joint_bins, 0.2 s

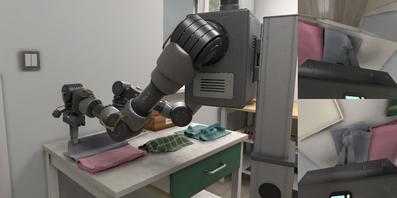R joints 32 -12 -26 84 32 -109 -76, 577 -33 73, 13 18 -98, -96 28 -7, 5. L joints 40 -7 -5 72 -5 -109 -92, 642 158 73, 6 -2 -100, 96 -27 7, 10. Torso joints 753. Base. Camera -159 886 410, 50 -85 -15, -86 -51 0

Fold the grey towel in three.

129 127 129 125 128 128 128 1 129 128 128 125 128 128 128 11 128 128 128 128
